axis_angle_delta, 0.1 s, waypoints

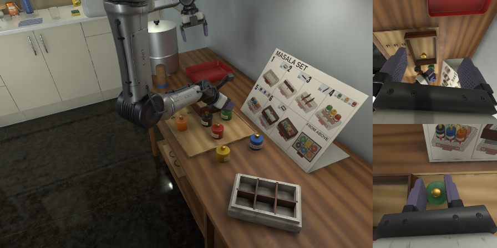R 348 32 80, 72 29 -64, 37 -93 0, 34. L 277 356 269, 12 -12 -99, 99 3 12, 94. Base. Camera 61 -848 689, 9 79 -61, 98 -16 -6

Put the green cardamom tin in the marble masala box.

right position: 0.0 0.0 -0.2; rotation: -0.06 0.99 0.11 0.1
left position: 0.0 0.0 0.0
base: 0.0 0.0 0.0
